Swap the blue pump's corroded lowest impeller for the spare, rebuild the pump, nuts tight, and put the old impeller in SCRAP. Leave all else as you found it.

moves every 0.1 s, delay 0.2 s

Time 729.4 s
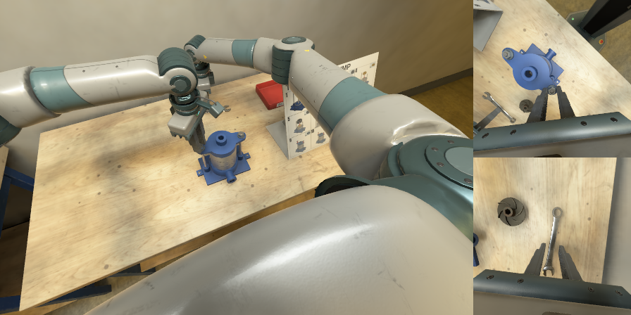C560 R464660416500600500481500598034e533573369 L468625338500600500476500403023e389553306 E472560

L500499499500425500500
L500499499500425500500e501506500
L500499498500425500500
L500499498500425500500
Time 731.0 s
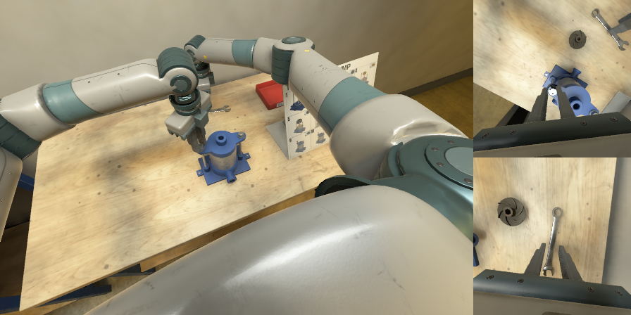C560 R464660416500600500481500598034e533573369 L468625338500600500548500588023e390563305 E472560

L501500499500524500477
L502500499500548500500
L501500498500567500500
L501500498500574500500
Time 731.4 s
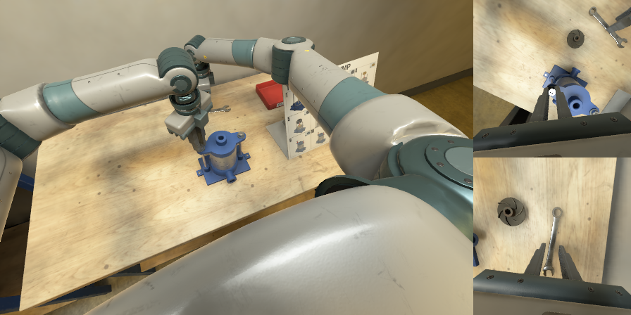C560 R464660416500600500481500598034e533573369 L468625338500600500557500582016e390563304 E472560

L501500498500575500500
L500500497500576500500e498488501
L500500497500575500500
L500500497500575500500
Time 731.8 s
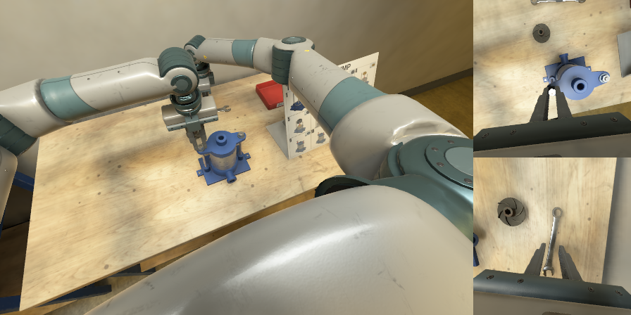C560 R464660416500600500481500598034e534573369 L468625339500600500599500517016e390561305 E472560

L499500497500575501500
L499500497500576501500
L499500498500575501500
L499500498500575500500e500491501
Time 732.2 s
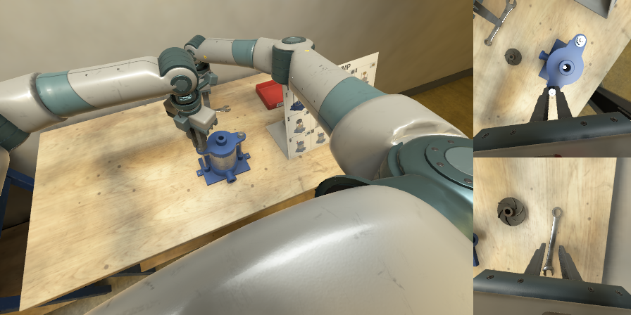C560 R464660416500600500481500598034e533573369 L468625338500600500579500439016e390557305 E472560

L499500498500575500500
L499500498501575500500
L498500498501575500500
L498500499501575500500
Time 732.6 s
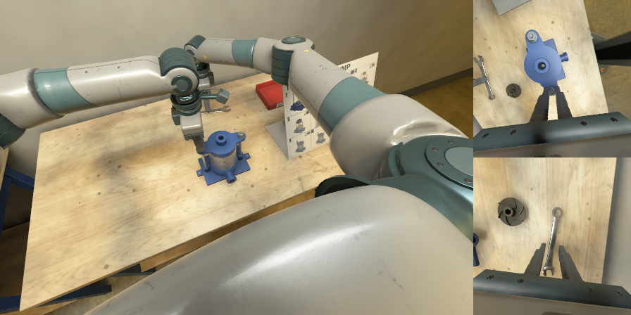C560 R464660416500600500481500598034e533573369 L468626338500600500508500400016e390554306 E472560

L498500499501575500500
L498500499501575500500e501493501
L499500499501575500500
L499500500501575500500
